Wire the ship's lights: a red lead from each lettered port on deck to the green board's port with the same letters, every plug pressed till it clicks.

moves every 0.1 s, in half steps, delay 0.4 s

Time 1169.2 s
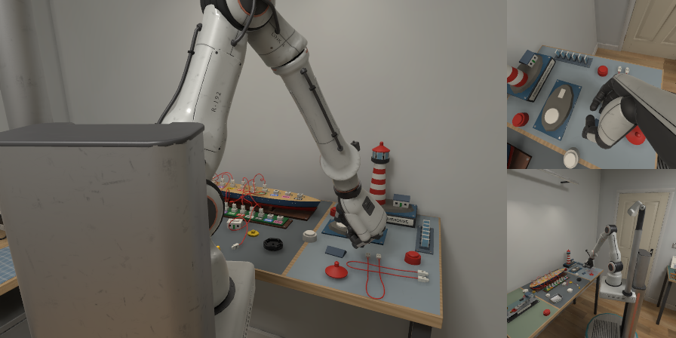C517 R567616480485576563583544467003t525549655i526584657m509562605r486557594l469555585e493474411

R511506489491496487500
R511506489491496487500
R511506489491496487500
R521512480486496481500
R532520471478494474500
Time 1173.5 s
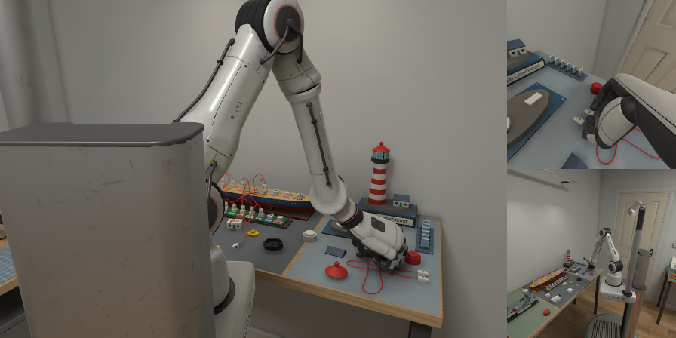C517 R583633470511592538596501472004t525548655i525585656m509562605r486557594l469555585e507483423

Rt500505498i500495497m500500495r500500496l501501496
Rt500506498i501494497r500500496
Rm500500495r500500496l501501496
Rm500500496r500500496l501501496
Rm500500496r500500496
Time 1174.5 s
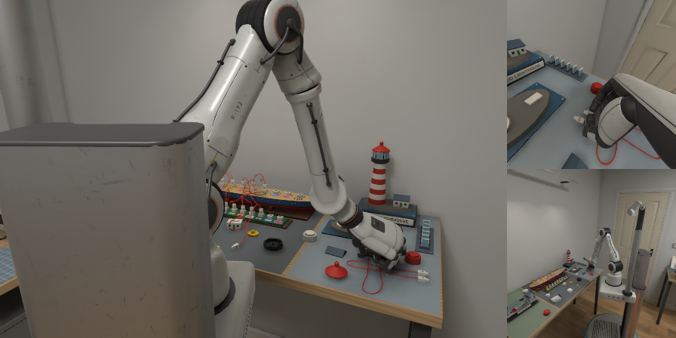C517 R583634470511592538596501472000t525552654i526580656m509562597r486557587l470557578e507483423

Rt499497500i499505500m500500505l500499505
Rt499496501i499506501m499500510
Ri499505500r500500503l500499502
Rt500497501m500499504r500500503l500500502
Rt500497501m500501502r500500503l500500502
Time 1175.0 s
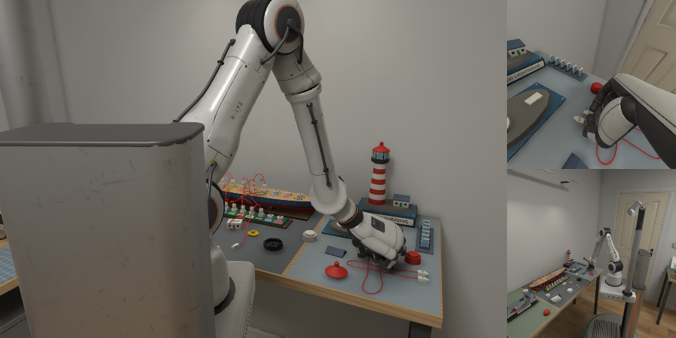C517 R583634470511592538596501472000t525551654i526580656m509562595r486557585l470557577e507483423

Ri500501501r499500503l500500502
Rl500500502
hold
Rt499498502l501499501
Ri499500501l501499501
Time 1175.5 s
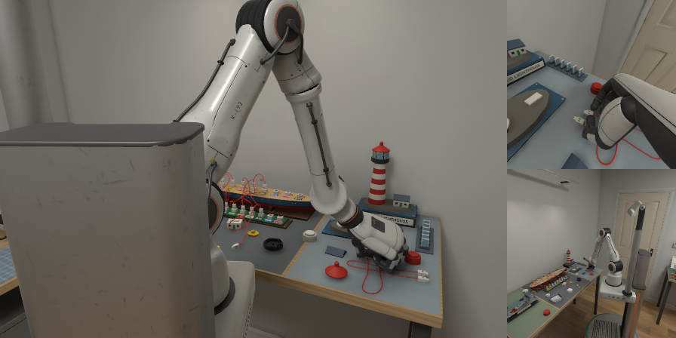C517 R583634470511592538596501472004t525549654i525586656m509561604r486557592l469557582e507483423

hold
Rt499498501
hold
R498500500i499499500
R498496500i500499500
R500496504
R500498506
R500500504t500501500
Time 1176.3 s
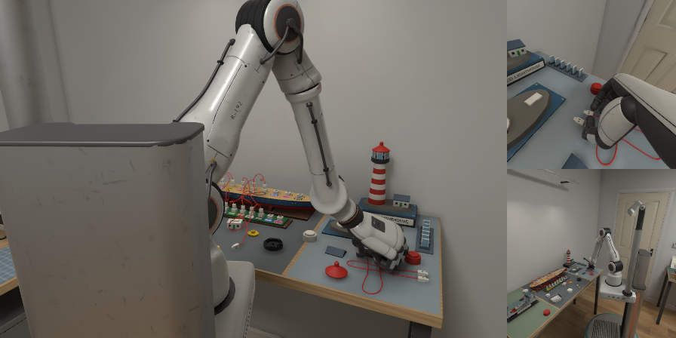C517 R583633470511592538596501472006t524548655i525586657m509562605r486557594l470556584e507483423

R500502502t500502499
Rt501502499
R500502500
hold
hold
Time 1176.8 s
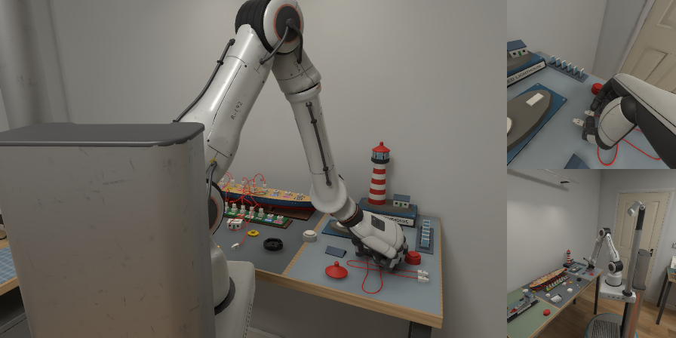C517 R583633471510592538596501472007t524546655i525586657m509562605r486557594l470556584e507483423

hold
Rt500504500i501495500
hold
Ri501495500
Rt500503500i500498500
Rt500500499i500498499
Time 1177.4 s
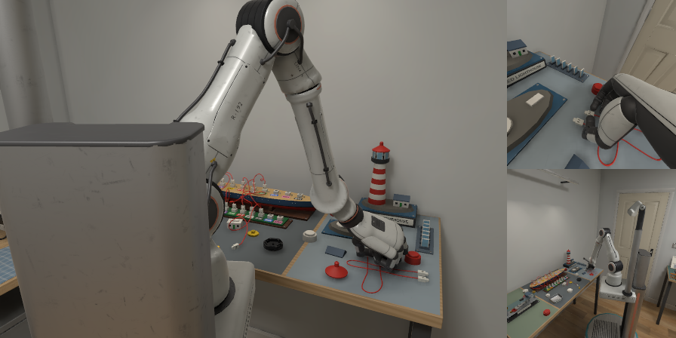C517 R583633471511592538596501472005t525548654i525586657m509562605r486557594l470556584e507483424

Rt500503499i500496498m500500497r500501497l500500498
Rt500505498i501493497m500500495r500500496l501501496
Rt500504499i501495498r500500496
Rt500505498i501495498m500500495r500500496l501501496
Rm500500496r500500496l501501497
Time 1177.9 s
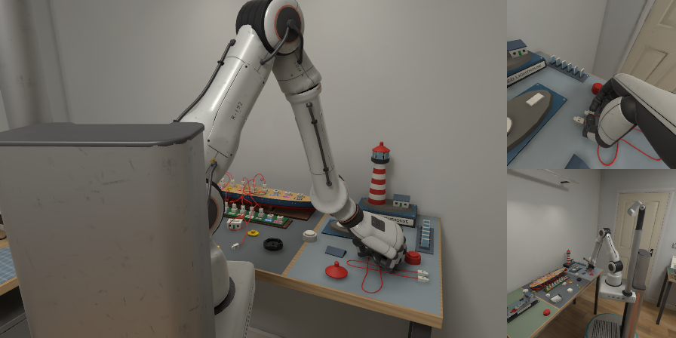C517 R583633471511592538596501472000t525551654i526581657m509562605r486557594l470556584e507483424

Rm500500496r500501496l501501497
Rt500504499i500496498m500500496r500501496l500501497
Rt500502500i500498499m500500496r500501496l500501497
R498494498i500497499m500501497r500502498
R498488498t500503499r500502499
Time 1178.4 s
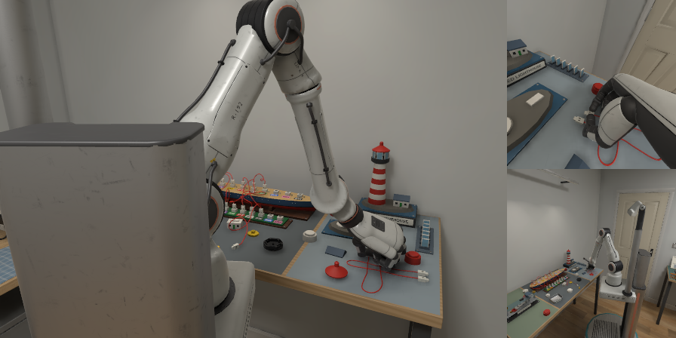C517 R583634471510592538596501472000t525552654i526580656m509562598r486557588l470557578e507483424

R498474500t500503499m500501501
R498460500m500500502l500499501
R500462500r500500501
hold
Rl501500501
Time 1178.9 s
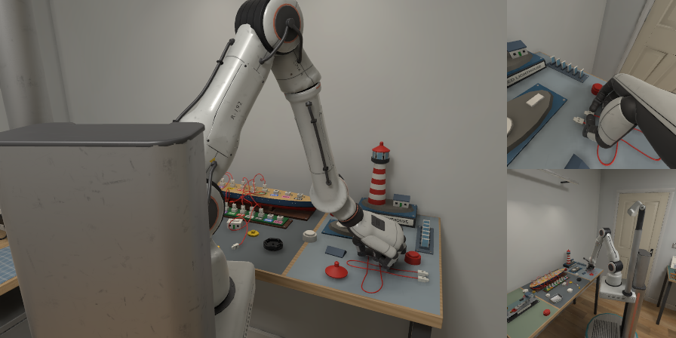C517 R583632471511592538596501471000t525551655i526580657m509563592r486559583l470558575e506483423

Rm500500501
R498498498
R496484494502500498500
R493460487504502496500
R490434479506500498500
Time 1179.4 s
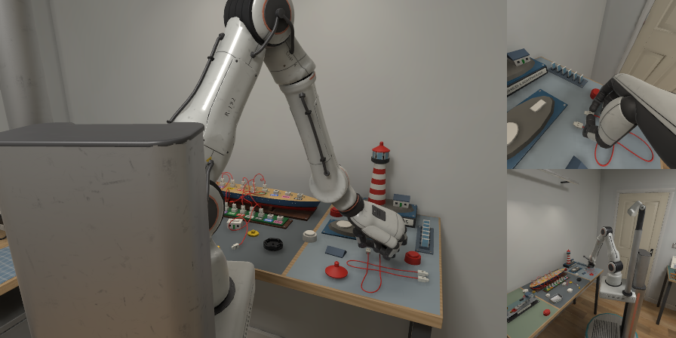C517 R583626471511592538596501471000t525551655i526580657m509563594r486559584l469557576e502480420

R486416473510494503500
R488412473511486509500t500504498i501496498m500500499
R490418473507480513500m500500498r499501498l500501499
R492424477505476516500t501505498i501495498m500501497r499501497l500501498
R493434485501478516500t501506498i501494497m500501497r499501497l500501497
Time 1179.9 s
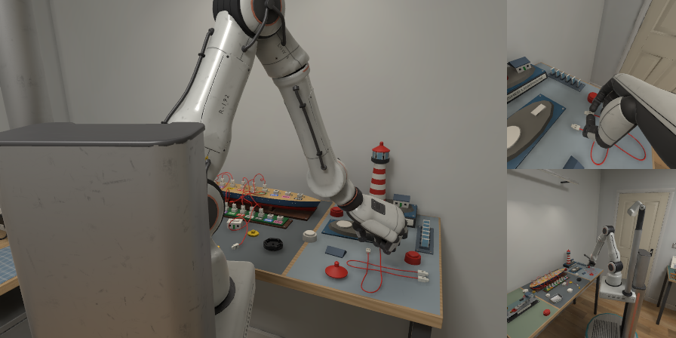C517 R582618469513590541596500471000t525551655i526580657m509563595r486559584l470558576e496475414

R493452487497480514500m500501497r500501497
R495458488493480513500i501494497
R495454490493478513500
R493442490489472517500
R489426489482464521500
